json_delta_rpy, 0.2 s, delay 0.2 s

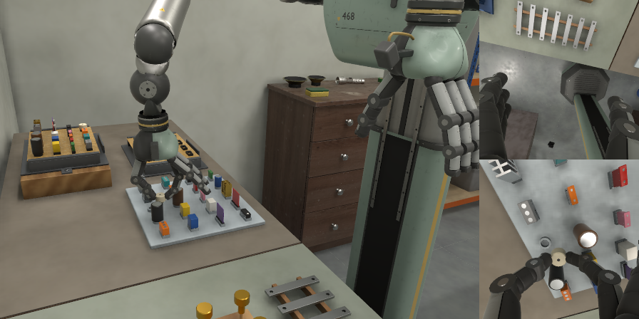R 573 -130 47, -4 2 -100, -92 40 4, 15, tips 0 -18 144, 23 99 132, 0 15 146, -23 99 132. L 400 313 272, 0 1 -100, 0 -100 -1, 126, tips 0 76 145, 23 -74 147, 0 -74 147, -23 -74 147. Base. Camera 860 598 433, -52 -77 -37, -84 55 3

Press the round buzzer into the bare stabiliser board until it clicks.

{"right": {"position": {"x": -18.6, "y": -32.7, "z": 21.1}, "rotation": {"roll": 0.0, "pitch": -0.1, "yaw": 1.3}, "grip": 0.00, "index": {"index_x": 0.0, "index_y": -4.0, "index_z": 2.6}, "ring": {"ring_x": 0.0, "ring_y": -4.0, "ring_z": 2.6}}, "left": {"position": {"x": -0.2, "y": -0.3, "z": 0.2}}}
